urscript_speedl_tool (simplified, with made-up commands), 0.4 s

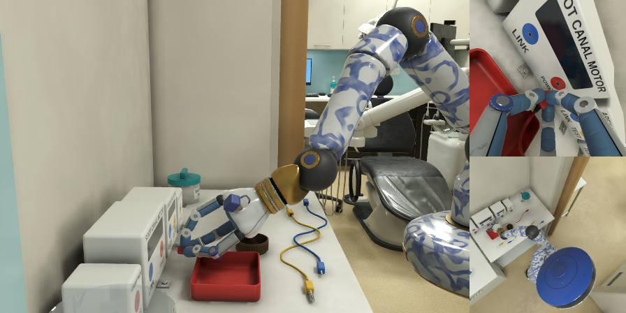R -78 312 757, -85 53 -1, -27 -42 86, 6, tips 0 -13 146, 5 2 145, -13 8 146. Base. Camera 1269, 0 20 98, 100 0 0

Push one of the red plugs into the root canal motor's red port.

speedl(in_tool([0.011, 0.017, 0.034, 0.05, -0.10, 0.00]), a=5)
rq_move(255)
set_thumb([0.000, 0.000, 0.000])
set_index([0.000, 0.000, 0.000])
set_middle([0.000, 0.000, 0.000])
set_base([0.000, 0.000, 0.000])
